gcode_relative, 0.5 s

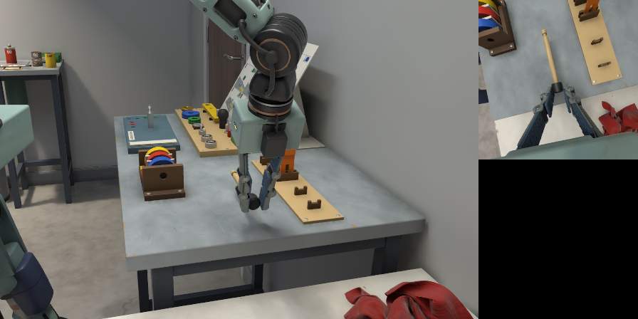R 549 -93 60, -5 33 -94, 98 20 1, 23. Base. Camera 470 -800 392, 7 94 -35, 100 -6 2

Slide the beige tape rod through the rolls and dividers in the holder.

G91 G1 X-106.6 Y-18.0 Z-3.0 A-0.2 B-0.1 C0.1 S13.6
